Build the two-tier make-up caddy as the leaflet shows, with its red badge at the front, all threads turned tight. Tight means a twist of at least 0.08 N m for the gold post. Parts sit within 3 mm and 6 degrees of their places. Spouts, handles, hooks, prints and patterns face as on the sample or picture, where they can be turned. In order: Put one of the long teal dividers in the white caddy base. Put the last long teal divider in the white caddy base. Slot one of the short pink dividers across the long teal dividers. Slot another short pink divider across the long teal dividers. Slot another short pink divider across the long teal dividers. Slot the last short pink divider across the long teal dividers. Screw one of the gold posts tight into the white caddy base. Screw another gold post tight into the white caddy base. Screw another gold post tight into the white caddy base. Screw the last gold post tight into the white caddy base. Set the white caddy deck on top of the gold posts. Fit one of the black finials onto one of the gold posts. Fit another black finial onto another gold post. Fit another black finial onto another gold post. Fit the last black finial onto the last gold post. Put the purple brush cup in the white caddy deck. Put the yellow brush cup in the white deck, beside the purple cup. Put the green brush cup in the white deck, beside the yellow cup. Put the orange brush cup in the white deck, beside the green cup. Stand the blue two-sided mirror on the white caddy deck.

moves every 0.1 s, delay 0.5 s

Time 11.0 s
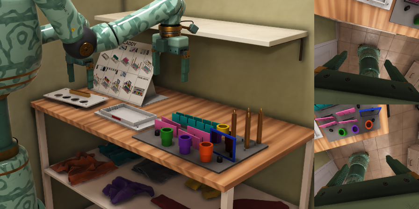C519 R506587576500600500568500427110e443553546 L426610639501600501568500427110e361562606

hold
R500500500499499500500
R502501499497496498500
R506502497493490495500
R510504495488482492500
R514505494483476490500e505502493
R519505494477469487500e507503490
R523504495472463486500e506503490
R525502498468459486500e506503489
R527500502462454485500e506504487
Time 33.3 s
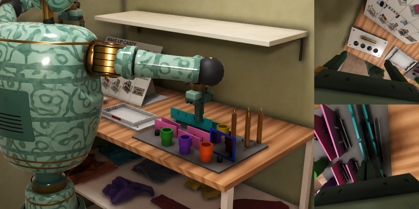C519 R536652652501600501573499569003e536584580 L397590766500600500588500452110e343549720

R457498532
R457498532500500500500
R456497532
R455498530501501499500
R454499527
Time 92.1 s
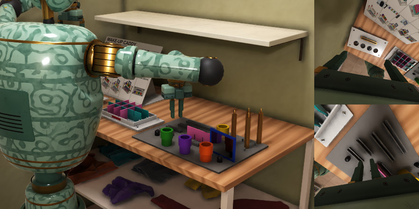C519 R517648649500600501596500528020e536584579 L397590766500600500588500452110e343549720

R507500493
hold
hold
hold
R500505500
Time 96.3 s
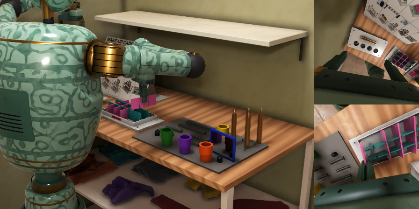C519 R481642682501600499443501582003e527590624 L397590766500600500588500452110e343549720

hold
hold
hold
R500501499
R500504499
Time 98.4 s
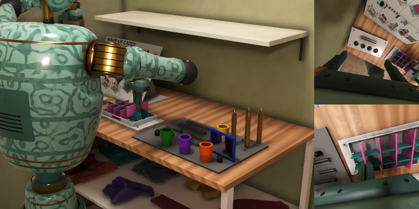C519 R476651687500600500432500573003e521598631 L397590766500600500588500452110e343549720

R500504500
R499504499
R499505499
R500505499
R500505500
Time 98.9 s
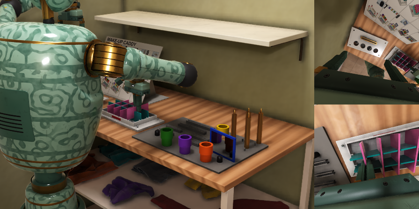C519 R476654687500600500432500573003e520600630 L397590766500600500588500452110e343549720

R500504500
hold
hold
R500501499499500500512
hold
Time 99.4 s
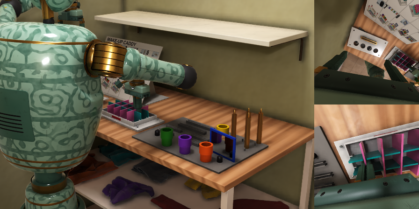C519 R476657687500600500432500573003e520602630 L397590766500600500588500452110e343549720

hold
R499499500
hold
hold
hold
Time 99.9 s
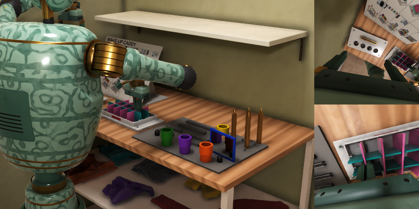C519 R476658687501600500432501573015e520602630 L397590766500600500588500452110e343549720

R500491500
R501482500
R504478497
R508478494500499500500
R514482490500497500500
R521487486500496500519
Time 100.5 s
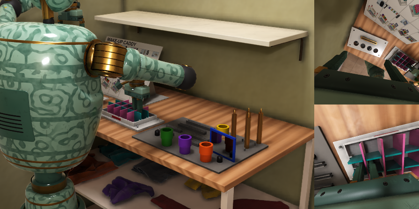C519 R476658687500600499432501573015e520602630 L397590766500600500588500452110e343549720

R530488480500495500500
R537488475500494500500
R541488472499494500500
R543489471499493500500e515495457
R543488471500493500500
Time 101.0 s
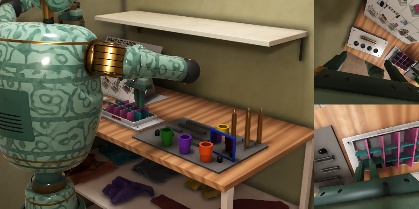C519 R479648684500600500431501572015e523595628 L397590766500600500588500452110e343549720

R542488471500493500500
R543488470499493500500
R543488469499493500500
R543488470500493500500
R543487470500493499500
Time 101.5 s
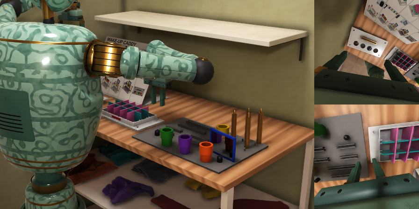C519 R500641671500600500423500564034e533591607 L397590766500600500588500452110e343549720

R542488470499493499500
R542488469499493500500
R543488469500493500500
R542488469500492499500
R542489469500492499500
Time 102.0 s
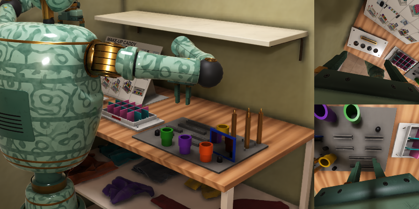C519 R523635654500600500415500552034e536586583 L397590766500600500588500452110e343549720

R540490470500493500500
R534494473500494500500
R527499477500495500500
R519504483500497499500
R513506488500498499500
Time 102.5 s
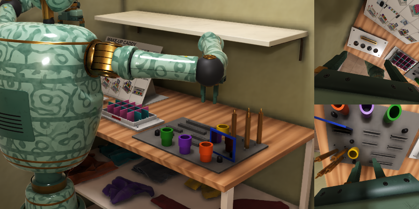C519 R547628637500600500408500540034e533579566 L397590766500600500588500452110e343549720

R507503493
hold
hold
hold
R499507500
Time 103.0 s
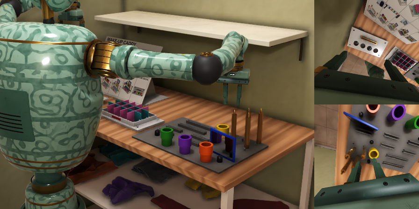C519 R564626623500600501405500530034e531576559 L397590766500600500588500452110e343549720

R499514500
R499521500
R500526500
R500528499
R499525499
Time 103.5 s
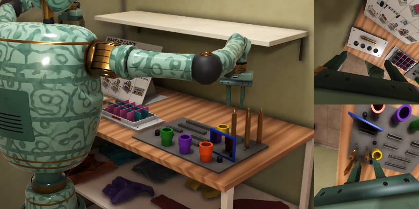C519 R566627622501600500404500530034e530576558 L397590766500600500588500452110e343549720

R499519499
R500513500
R500506500
hold
hold
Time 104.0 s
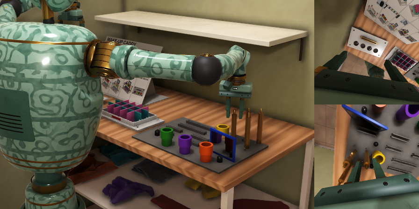C519 R566640622501600500404500530034e531577559 L397590766500600500588500452110e343549720

R500500499500500500466
hold
hold
hold
hold
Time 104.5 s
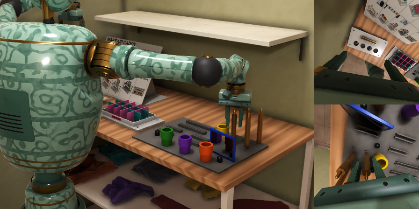C519 R565646622501600500404501529034e531578559 L397590766500600500588500452110e343549720

hold
R500490500
R499479499500499500500
R496468495500496500500
R492463492499494500500
R483466497499491500500
R474471506499488500500
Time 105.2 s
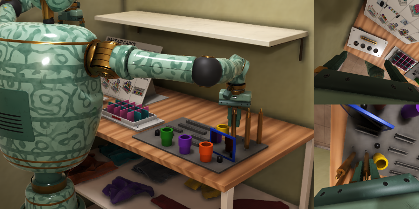C519 R566646621500600500404500529017e531578559 L397590766500600500588500452110e343549720

R464480518499487500500
R458489528500486500500
R456495533500486500500
R456498534501486501500
R456501534501487501500e510510529
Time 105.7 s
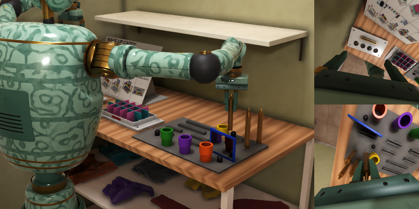C519 R560629620501600500402501518017e529574555 L397590766500600500588500452110e343549720

R456502535502487501500e509510532
R457502535502487501500e507514538
R455504534501487502500e506514540
R456504533502488502500
R457503534502488501500
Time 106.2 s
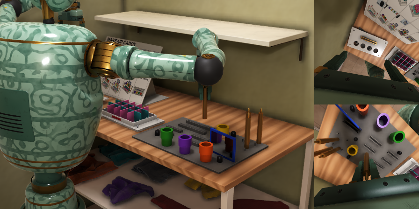C519 R537625636502600500400502492017e532578563 L397590766500600500588500452110e343549720

R457502534501488501500
R455501534501489501500
R455499533502489501500
R456497532502489501500
R455497531501489501500
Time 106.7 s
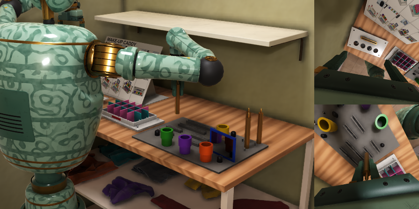C519 R514627656500600503405500469017e536585584 L397590766500600500588500452110e343550720

R455496531501489501500
R455495531501489501500
R455496531501489500500
R455497531501488500500
R455499530500488500500
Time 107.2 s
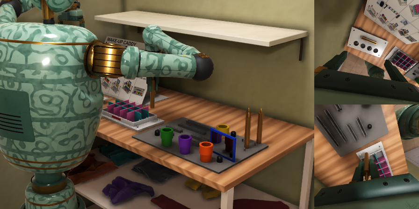C519 R489627675498600504414500449017e532589612 L397590766500600500588500452110e343549720

R454502529500489500500e460506537
R454505530500489500500e456509534
R456509529500488499500e454510530
R457514527500488499500
R462520523500489499500
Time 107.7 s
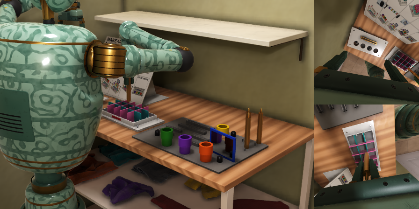C519 R465625692497600503428500431017e518588639 L397590766500600500588500452110e343549720

R469524518500490499500
R479522512500492499500
R488517507500495499500
R496509503500498500500
hold
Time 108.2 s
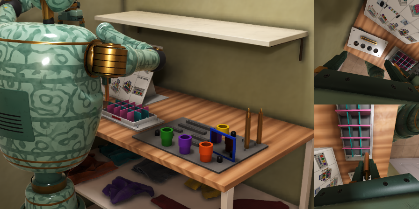C519 R440631708499600500445500417017e493592657 L397590766500600500588500452110e343549720

hold
R500500499
hold
hold
R501500499
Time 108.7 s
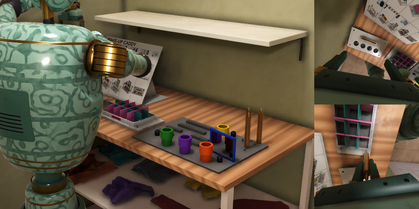C519 R432639713500600500454500411017e479598661 L397590766500600500588500452110e343549720

R502502499
R501504499
R500504499
R500504499
R500505499
R500505500
R500504500
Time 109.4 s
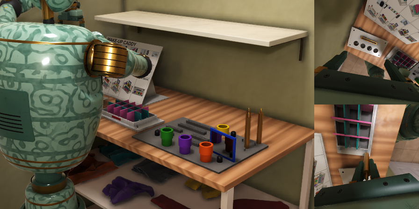C519 R432640713500600500454500411017e480599661 L397590766500600500588500452110e343549720

R500504499
R500504499
R500503499
hold
hold
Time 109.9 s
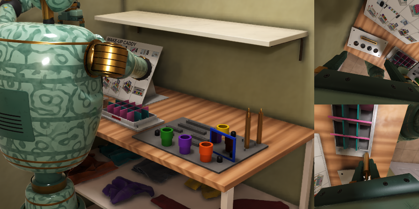C519 R432643713500600500454500411017e479601660 L397590766500600500588500452110e343549720

R500500500500500500500
hold
hold
hold
hold
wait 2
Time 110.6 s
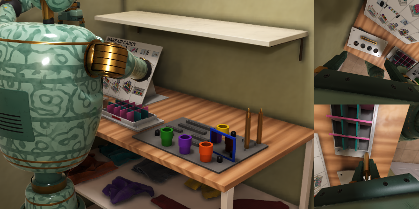C519 R432644713500600500454500411017e479602660 L397590766500600500588500452110e343549720

hold
R500501500500525500504
R500501500500550500500
R500502500500558500500
R500502500500559499500
R500502500499559499500
R501502500499558500500
R501502500500560500500
R501502500500559499500
R501502500500560499500
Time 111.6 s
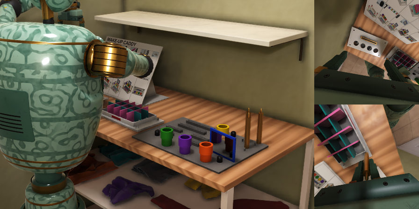C519 R432644713500600500407500462017e481599660 L397590766500600500588500452110e343549720

R501502500500559499500
R501502500500559499500
R501502499499559499500
R501502499499559499500
R501502499500558499500
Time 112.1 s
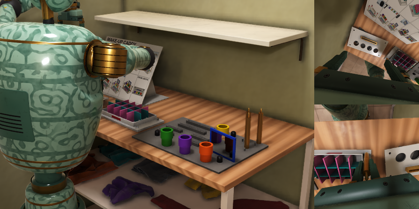C519 R432645713500600500425500566017e483591662 L397590766500600500588500452110e343549720

R501502499500559499500
R501502499499559500500
R501502499499559500500
R501502499500559499500
R501502499500559499500
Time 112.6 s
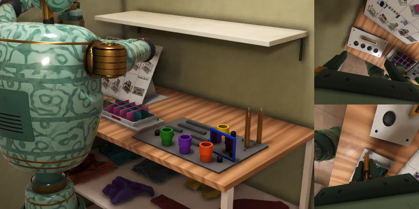C519 R432645713500600500527500596017e483584663 L397590766500600500588500452110e343549720

R501502499500560499500
R501502498500559499500
R501502498500558499500
R500502498499559499500
R500502498499554499500
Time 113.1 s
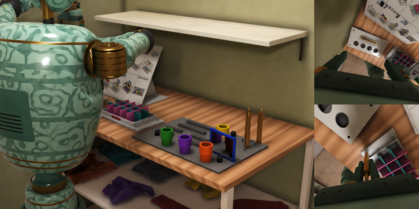C519 R432645713500600500598500518017e483575663 L397590766500600500588500452110e343549720

R500502499500534499500
R501502499500513499500
hold
hold
R500499500500500500500
